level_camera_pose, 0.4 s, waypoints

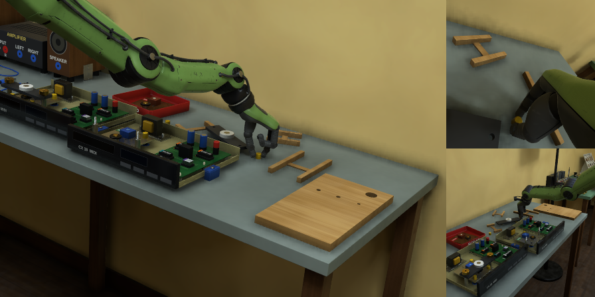R 149 678 1720, 0 100 0, 98 0 18, 4, tips 15 32 125, 16 59 126, 7 43 75, -10 40 66. Base. Camera 682, 3 37 93, 100 -8 0
R537670680500600500598500518004t500500500i500500500m500500500r500500500 B500500500

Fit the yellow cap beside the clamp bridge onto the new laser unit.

R537669680500600500598500518000t501510496i502488495m500500496r500500497
